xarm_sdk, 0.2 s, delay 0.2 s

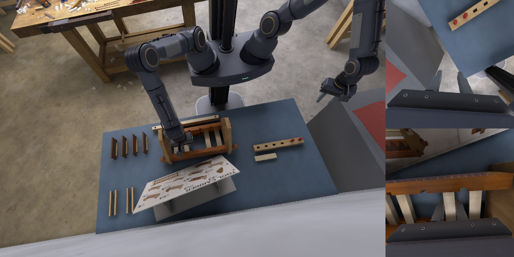R 458 -324 26, 0 10 -99, 0 -99 -10, 25. L 421 358 192, 0 0 -100, -58 -82 0, 38. Base. Camera 794 -241 947, -43 -3 -90, 15 98 -10
right.set_servo_cartesian([457.5, -323.6, 26.3, -174.2, -0.2, -0.2])
right.set_gripper_position(192)
left.set_servo_cartesian([421.2, 358.0, 191.6, 179.9, 0.2, -35.2])
left.set_gripper_position(292)
base.move(0.0, 0.0, 0.0)

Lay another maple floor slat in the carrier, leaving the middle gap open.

right.set_servo_cartesian([457.4, -321.9, 23.7, -179.8, -0.5, -0.2])
right.set_gripper_position(0)
left.set_servo_cartesian([421.3, 358.6, 191.3, 179.8, 0.1, -35.2])
